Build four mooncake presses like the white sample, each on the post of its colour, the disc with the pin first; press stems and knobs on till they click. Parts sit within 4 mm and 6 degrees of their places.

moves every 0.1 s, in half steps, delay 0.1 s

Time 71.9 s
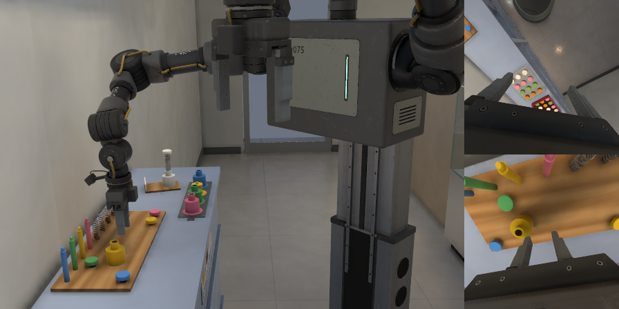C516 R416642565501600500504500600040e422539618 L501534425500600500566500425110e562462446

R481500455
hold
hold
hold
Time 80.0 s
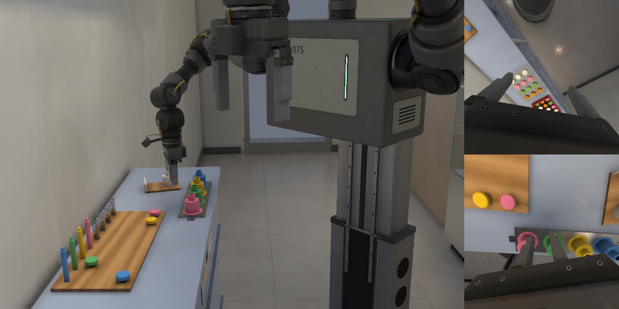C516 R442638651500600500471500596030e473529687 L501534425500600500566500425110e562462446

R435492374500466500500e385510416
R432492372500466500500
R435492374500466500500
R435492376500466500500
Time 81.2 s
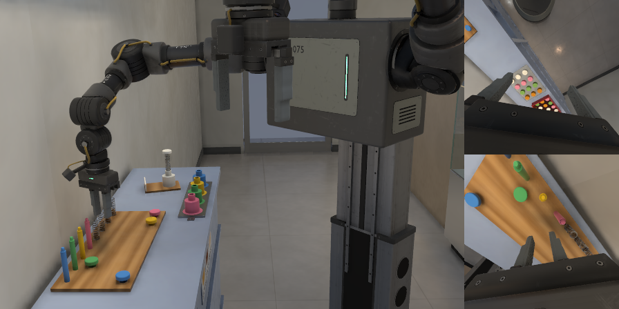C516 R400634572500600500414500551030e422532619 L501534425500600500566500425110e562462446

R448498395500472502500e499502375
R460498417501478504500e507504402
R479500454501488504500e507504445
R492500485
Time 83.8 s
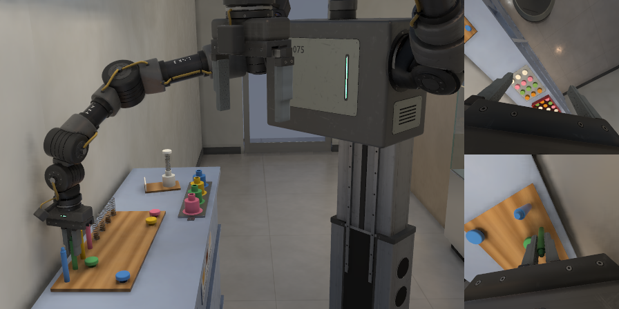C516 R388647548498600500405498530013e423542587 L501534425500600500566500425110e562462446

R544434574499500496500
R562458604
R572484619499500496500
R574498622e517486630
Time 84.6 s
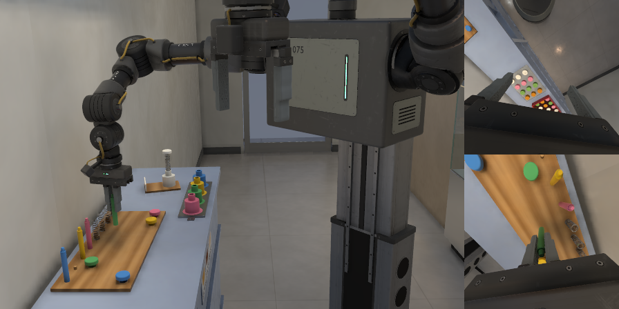C516 R410633586500600500405500530013e426529634 L501534425500600500566500425110e562462446

R574498622
R574498620
R574498618
R576498620
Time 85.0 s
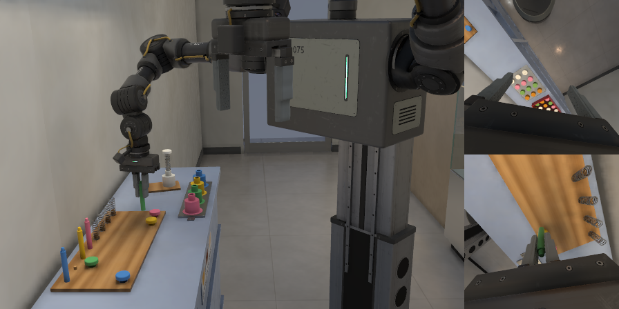C516 R426632611500600499405500530013e440530660 L501534425500600500566500425110e562462446

R576498620
R576498620
R574498618
R574498620
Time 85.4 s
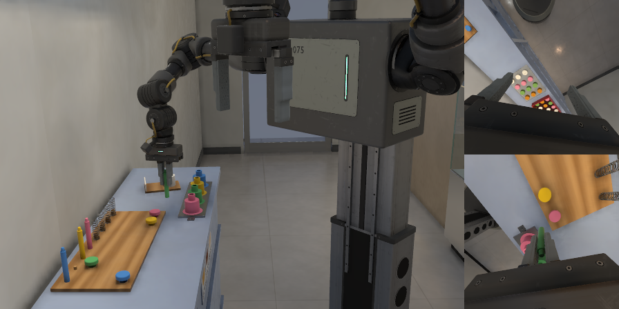C516 R442632635500600500404500530013e465531682 L501534425500600500566500425110e562462446

R571498617e639482557
R561498599e620490539
R549500577
R527506543
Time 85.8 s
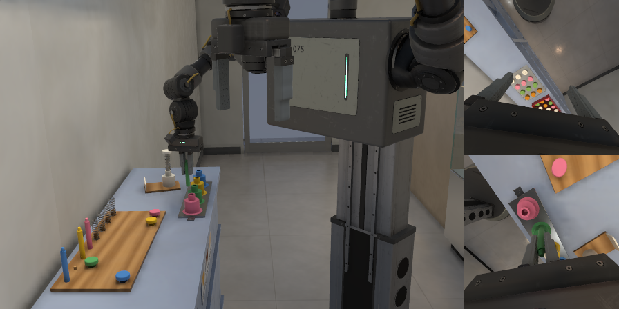C516 R456632659500600499405500530013e493527694 L501534425500600500566500425110e562462445

R508510515
R498510500
hold
hold
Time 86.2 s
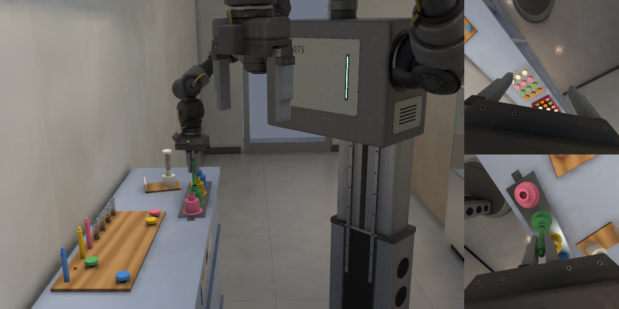C516 R459633665500600500404500530013e498527695 L501534425500600500566500425110e562462446

R502498500
hold
hold
R500502500
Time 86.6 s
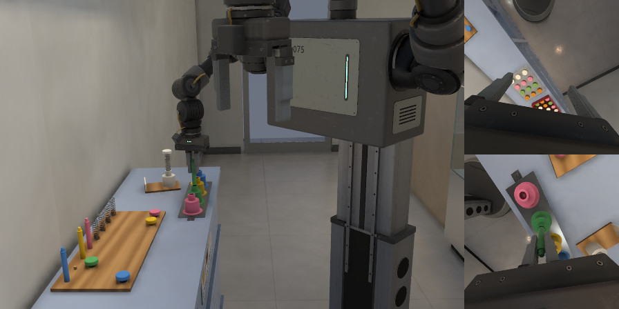C516 R460633665500600500404500530013e498527695 L501534425500600500566500425110e562462446

R500504500
R502508500
R502510500
R502508501
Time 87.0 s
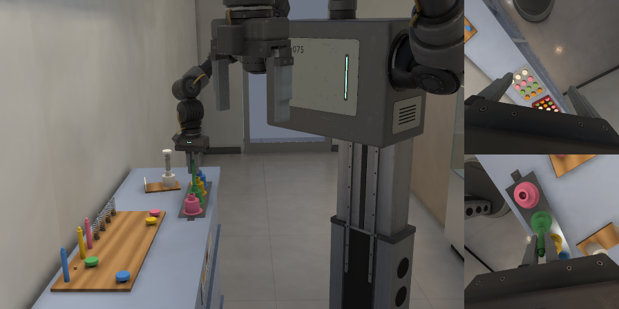C516 R460634664500600500405500530013e498527695 L501534425500600500566500425110e562462446

hold
R500500500
hold
hold
R500504500
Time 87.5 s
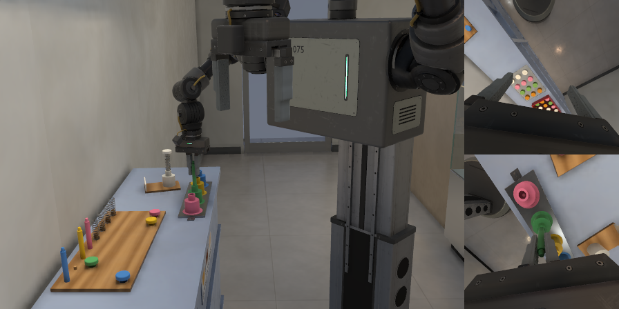C516 R460635665500600500405500530013e498528695 L501534425500600500566500425110e562462446

R500510500
R498512500
R500512500
R500508500
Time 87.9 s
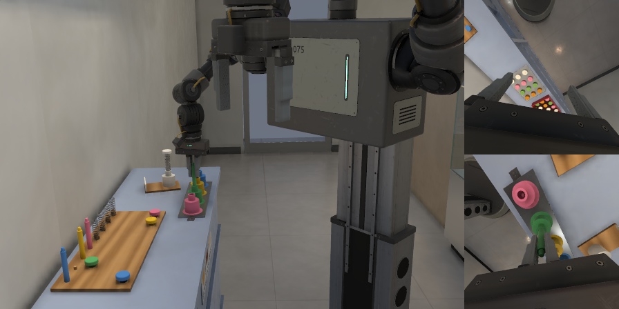C516 R460637665500600500404500530013e497529695 L501534425500600500566500425110e562462446

hold
hold
hold
R501504498
R501508498
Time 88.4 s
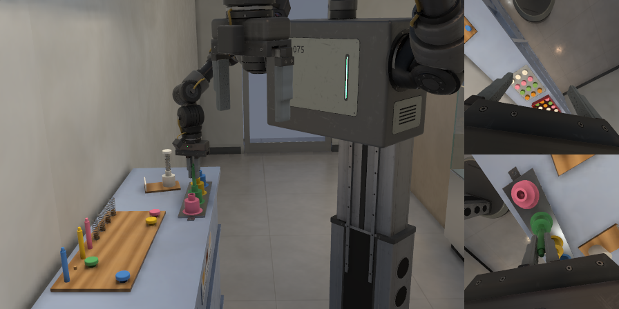C516 R460638665500600500404500530013e496529695 L501534425500600500566500425110e562462446

R500506498
hold
hold
hold
R502508500
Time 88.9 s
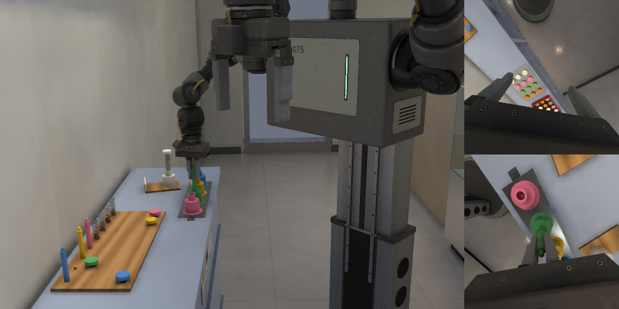C516 R460639664500600500405500530013e496530695 L501534425500600500566500425110e562462446

R500516500e500514500
R500526500
R500538500
R500540500
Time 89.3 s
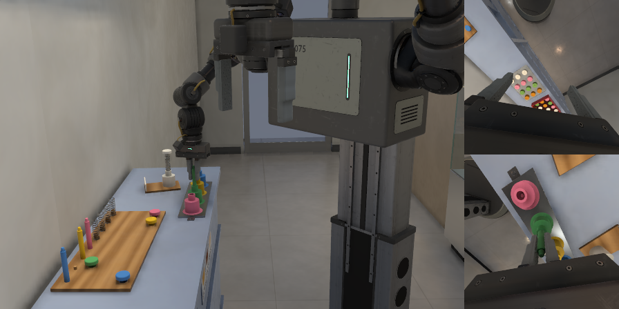C516 R460640664499600500405499530014e496531695 L502534425500600500566500425110e562462445

hold
R499512504
R501500504
R501490504
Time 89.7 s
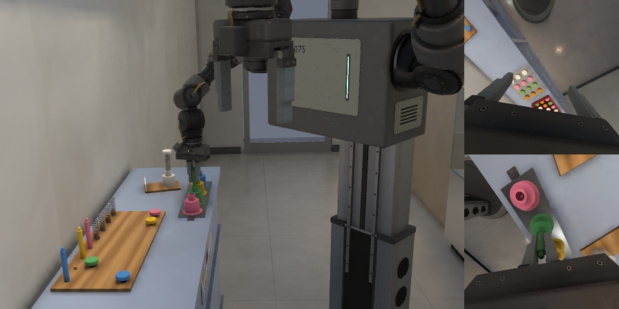C516 R460641664500600500404500530013e495532695 L501534425500600500566500425110e562462445

R500482502
R502484500
hold
hold
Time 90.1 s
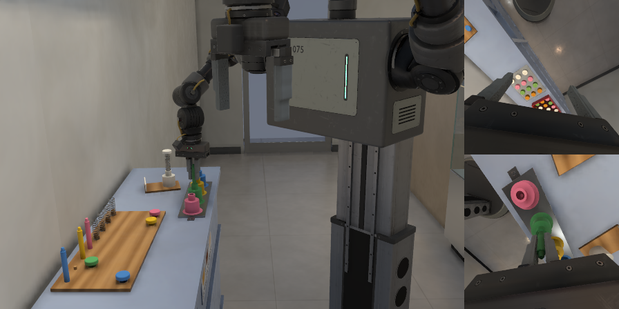C516 R460639664500600500404500530013e496530695 L501534425500600500566500425110e562462446

hold
hold
hold
hold
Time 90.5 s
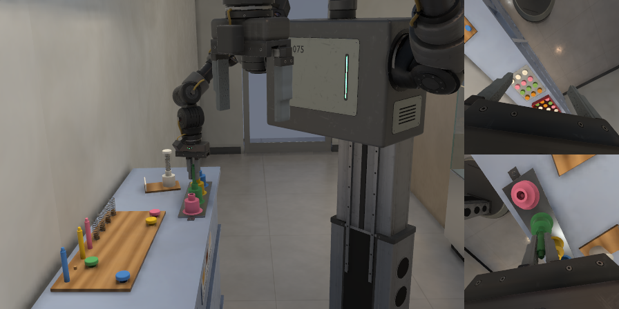C516 R460639664500600500404500530013e496530695 L501534425500600500566500425110e562462446

hold
R500506500
R500512500500500500517e502514500
R500512500e500510500
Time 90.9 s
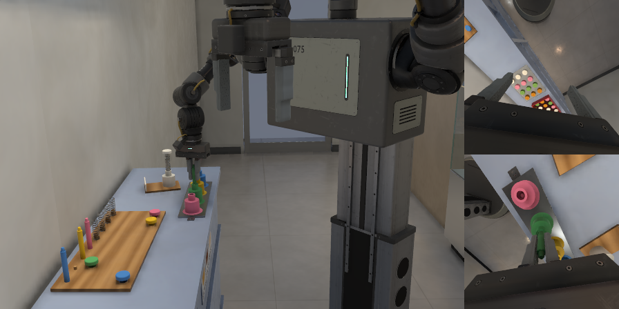C516 R460640664500600500405500530013e496530695 L501534425500600500566500425110e562462446

Re500504500
hold
hold
hold
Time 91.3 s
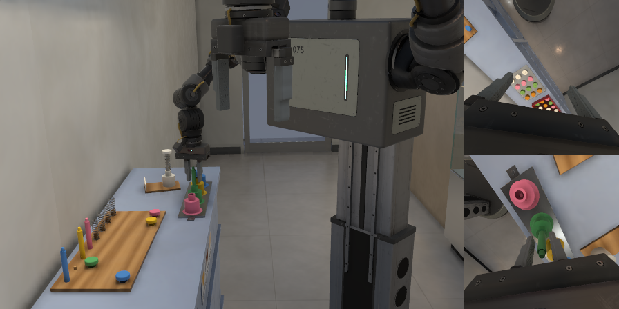C516 R460641664500600500405500530030e496531695 L501534425500600500566500425110e562462446

R500468500
R500438500
R500424500e521458503
R496426493e517466502
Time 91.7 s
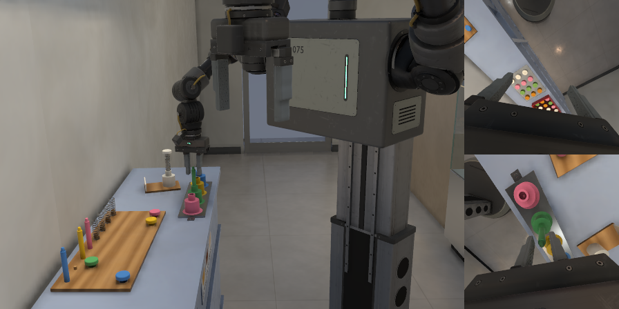C516 R460633664500600500404500530030e497527695 L501534425500600500566500425110e562462446

R472442459e472480494
R446464422e413498480
R424490397e372514465
R417506386e356520448
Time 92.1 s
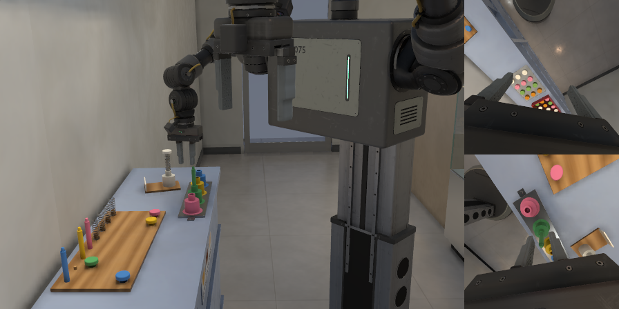C516 R453622654500600500404500530030e492523694 L502534425500600500566500425110e562462446

R414514383e352524433
R418514382
R423512383
R423512383
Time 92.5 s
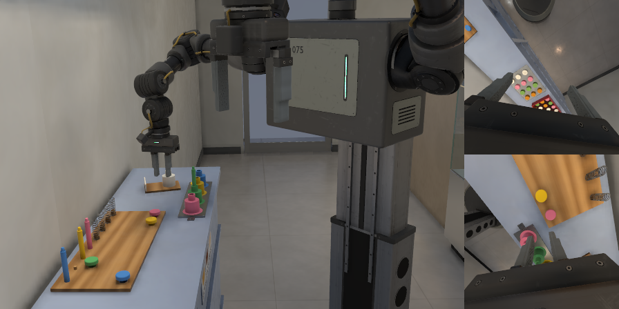C516 R435625630501600500405500530030e462528681 L501534425500600500566500425110e562462446

R421514385
R419514384
R419514384e415512385
R419514386e426508382
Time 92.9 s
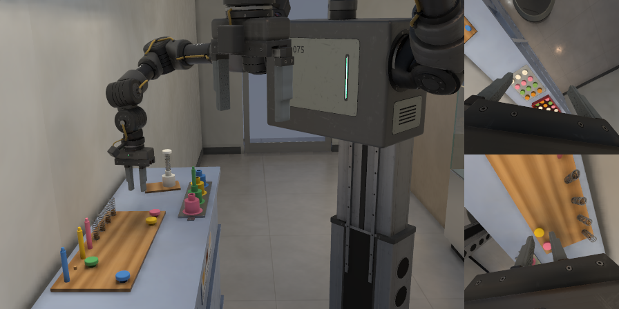C516 R419628606501600500405501530030e440532660 L501534425500600500566500425110e562462446

R419512386e436508378
R421512385
R421512385
R422512389
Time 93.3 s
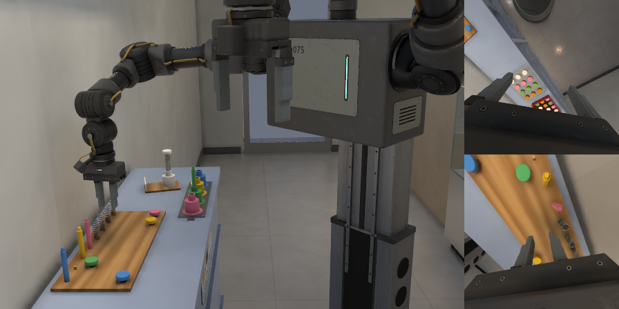C516 R402631582501600500405501530030e426534634 L501534425500600500566500425110e562462446

R434512405501500504500
R451510425501500506500
R476506459
R493500489
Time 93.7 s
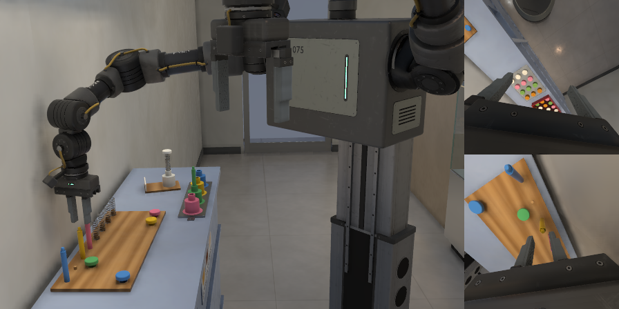C516 R389633563499600501405499530030e421537610 L501534425500600500566500425110e562462446

hold
hold
hold
hold
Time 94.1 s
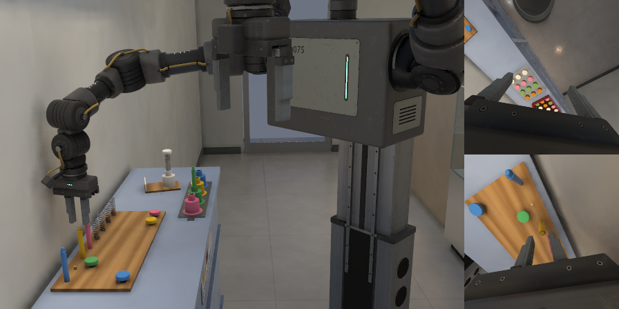C516 R389633563498600500405498530030e421537608 L501534426500600500566500425110e562462446

R500516498
R498534500
R499560502
R496574501
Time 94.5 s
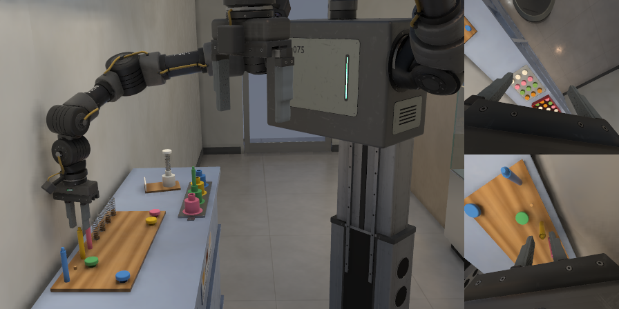C516 R389638563498600501405498530030e421539607 L501534425500600500566500425110e562462446

R498562500
R500534500
R500512500
hold
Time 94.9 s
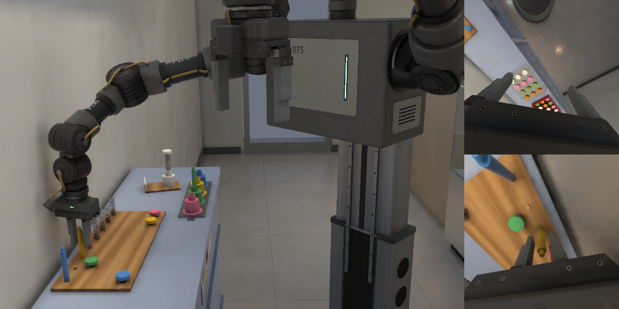C516 R388649563499600501405498530030e422546603 L501534425500600500566500425110e562462446

hold
R502498500500500500477
R500500500
hold
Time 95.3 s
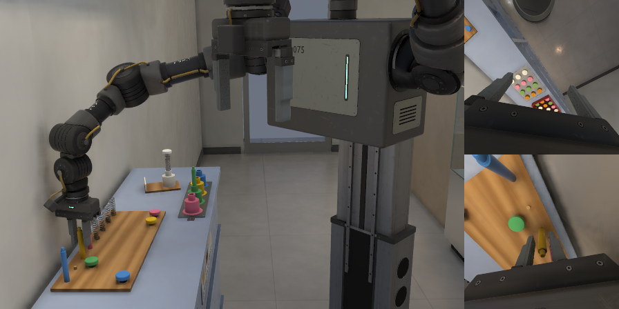C516 R389649563498600500405498530020e422547603 L501534425500600500566500425110e562462446

hold
hold
hold
R500466500
R505432505
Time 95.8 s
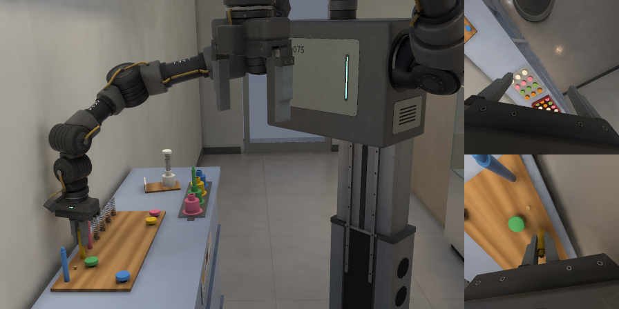C516 R389648563498600501405498530013e422547603 L501534425500600500566500425110e562462446

R521420534500500498500
R540434571499500496500
R554456598
R564478612e525474623
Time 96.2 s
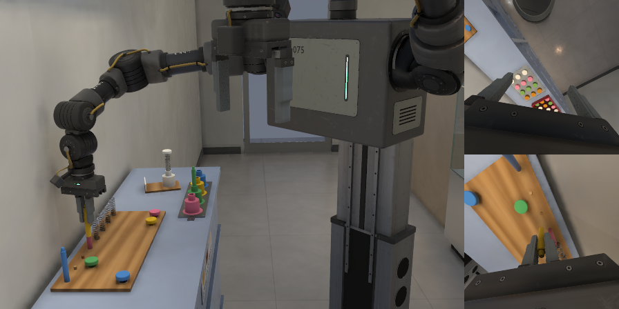C516 R394634572499600500404499530013e422538615 L501534425500600500566500425110e562462446

R569490617
R569490615
R569490615
R569490615
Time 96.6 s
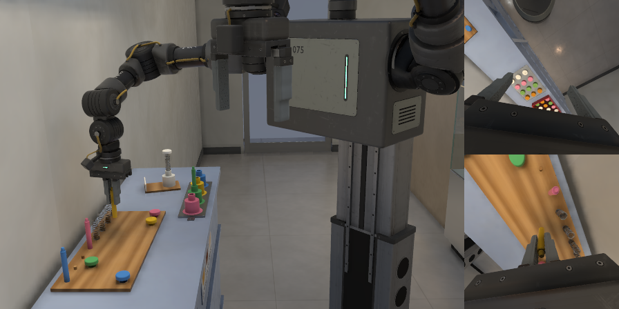C516 R407631596499600500405499530013e429534641 L501534425500600500566500424110e562462446

R571490615
R568490613
R569490615
R566490614
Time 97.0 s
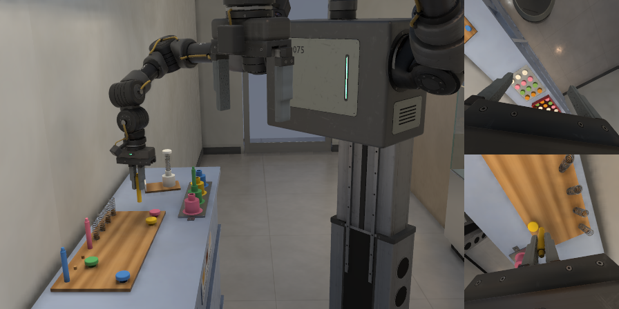C516 R422629620499600500405500530013e444531665 L501534425500600500566500425110e562462446

R566488612e602480583
R568488613e609482579
R568490613e615482569
R569490615e619476560
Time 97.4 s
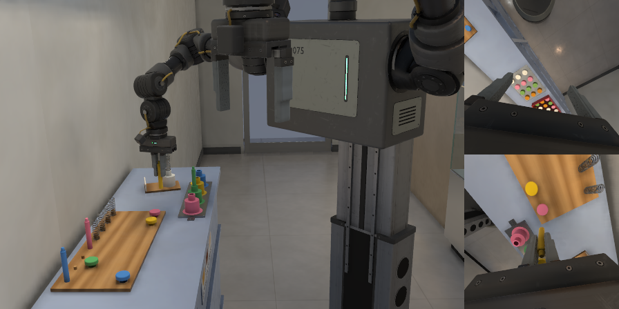C516 R436627643500600500405500530013e465527683 L501534425500600500566500425110e562463446

R569490615e618478548
R568492613e616476538
R568508611e603482527
R563524608e589494518
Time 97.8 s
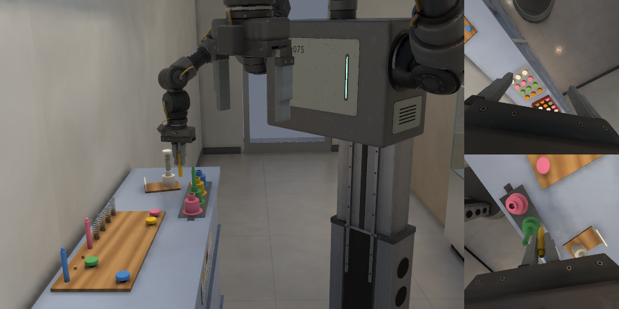C516 R450625667500600500405500530013e490522693 L501534425500600500566500425110e562462446

R553532592
R540530573
R522522540
R507516513
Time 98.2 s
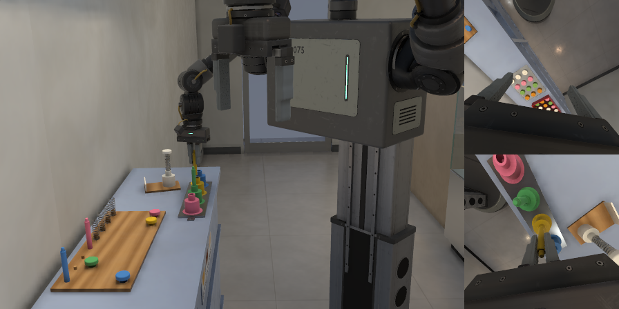C516 R460631685500600500405500530013e505522696 L501534425500600500566500425110e562462446

R500508500
hold
hold
hold
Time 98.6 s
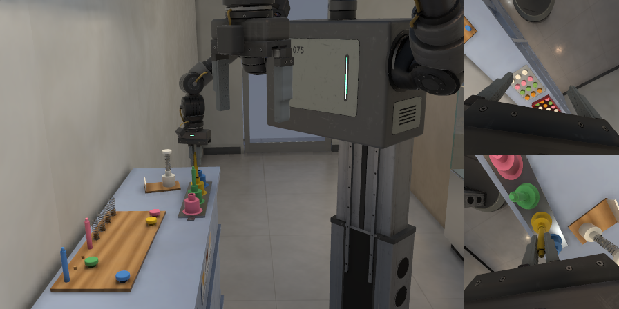C516 R460633685500600500405500530013e505522696 L501534425500600500566500425110e562462446

hold
R502502500
R501506498
R500510498
R500510500
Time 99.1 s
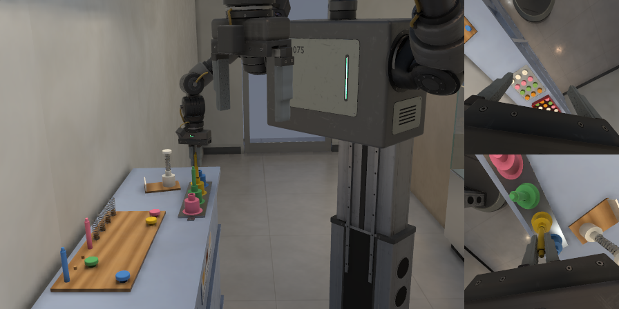C516 R460634685500600500405500530013e505523696 L501534425500600500566500425110e562462446

hold
hold
hold
R500506502
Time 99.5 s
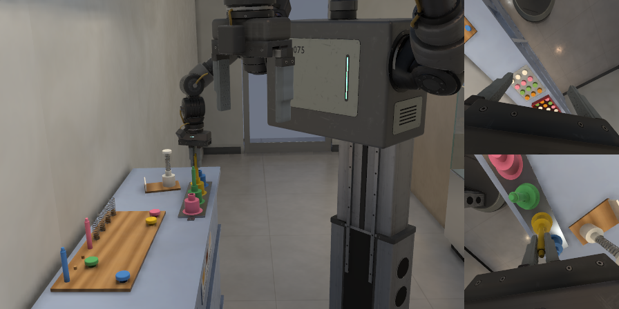C516 R460634685500600500405500530013e505523696 L501534425500600500566500425110e562462446

hold
R500502502
R501498504
hold
R500502502
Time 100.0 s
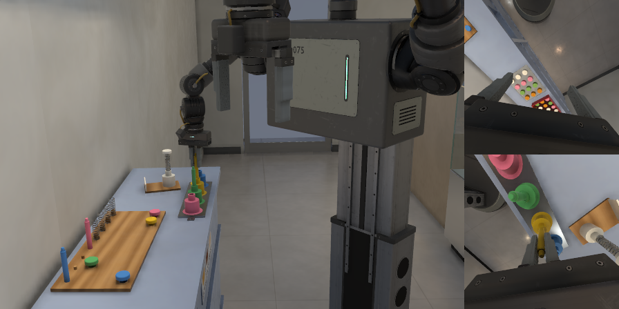C516 R460634685500600500405500530013e505523696 L501534425500600500566500425110e562462446

R502506500
hold
hold
hold
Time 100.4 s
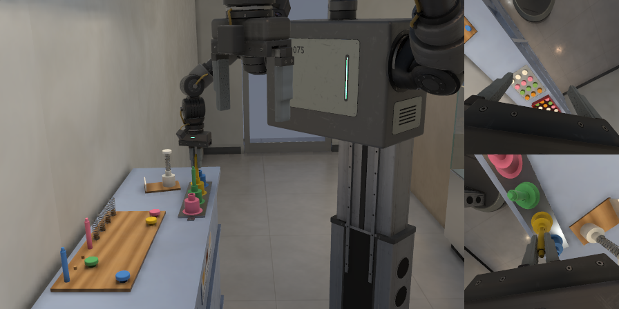C516 R461635685500600500405500530013e505523696 L501534425500600500566500425110e562462446

hold
R500504502
R500510500e502512501
R500512500
R498512500
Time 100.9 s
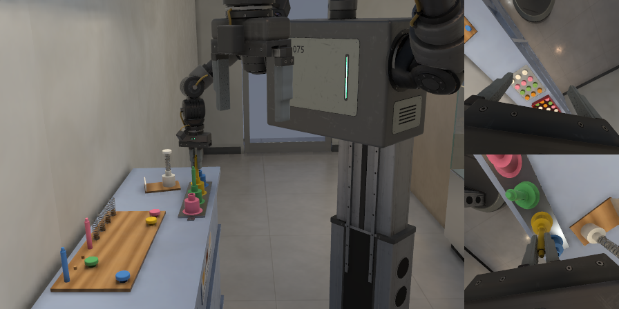C516 R460636685500600500405500530013e505524696 L501534425500600500566500425110e562462446

R500508500
hold
R500500500
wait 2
R500504498
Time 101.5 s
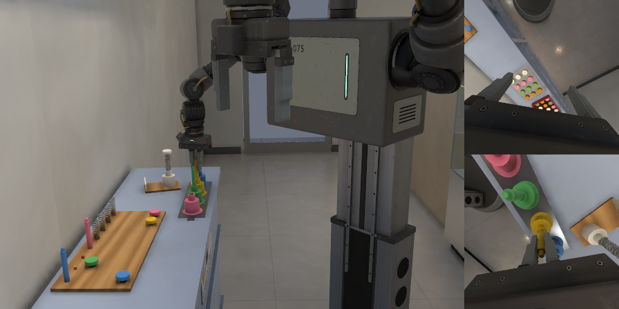C516 R460638685500600500405500530013e504526696 L501534425500600500566500425110e562462445

R500508498
R500508500
hold
hold
